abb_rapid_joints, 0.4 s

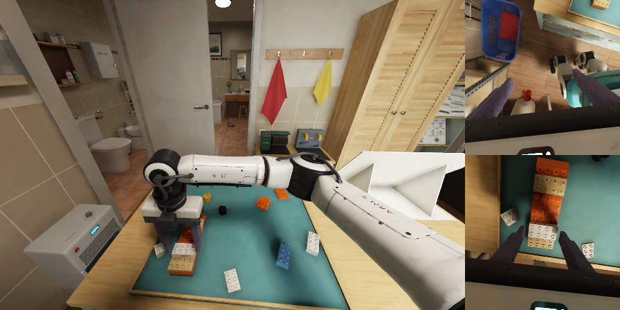R joints 84 10 -83 87 -96 96 98, 448 12 71, 0 1 -100, -38 -93 0, 73. L joints 12 121 34 125 -37 103 -132, 232 292 324, 0 0 -100, 0 -100 0, 128. Torso joints 364. Base. Head -20 29. Camera 156 -30 501, 83 -29 -48, -34 -94 0
T_ROB_R: MoveAbsJ [84.2,9.8,-82.6,86.5,-95.8,95.8,98.3], vmax, fine, tool0;
T_ROB_R: g_MoveTo 73.4;
T_ROB_L: MoveAbsJ [11.9,121.3,33.8,125.1,-36.6,103.2,-131.6], vmax, fine, tool0;
T_ROB_L: g_MoveTo 128.0;
Set_torso [364.2];
Set_base [0.0,0.0,0.0];
Set_head [-19.6,28.6];

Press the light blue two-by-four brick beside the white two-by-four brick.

T_ROB_R: MoveAbsJ [85.2,24.6,-80.6,103.1,-92.6,98.2,81.3], vmax, fine, tool0;
T_ROB_L: MoveAbsJ [11.9,121.2,33.8,125.2,-36.6,103.2,-131.6], vmax, fine, tool0;
Set_head [-19.5,28.6];
